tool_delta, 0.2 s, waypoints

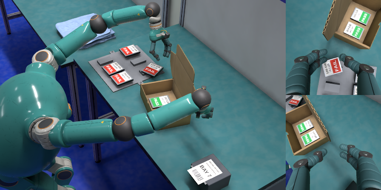R 252 1171 1177, 10 84 54, 98 2 -21, 32, tips 0 -25 146, 12 24 147, -12 24 147. L 114 1175 1572, 22 94 -27, -79 1 -62, 32, tips 0 25 145, 12 -23 147, -12 -24 147. Base. Camera 1327, 1 67 74, 100 -2 0

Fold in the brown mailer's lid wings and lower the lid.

R507513502499500499499t500500500i500500500m500500500 L510481498503509490501t500500500i500500500m500500500 B500500500
